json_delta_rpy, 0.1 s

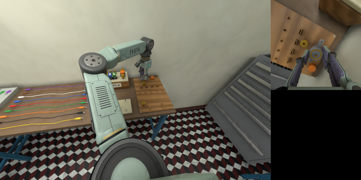R 804 -146 60, 0 0 -100, 88 48 0, 40. Base. Head -7 47. Camera 235 -10 516, 68 -8 -73, -12 -99 0

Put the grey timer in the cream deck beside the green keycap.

{"arm": {"position": {"x": -11.7, "y": 9.2, "z": 7.4}, "rotation": {"roll": -0.1, "pitch": -0.1, "yaw": -4.7}, "grip": 0.25}}
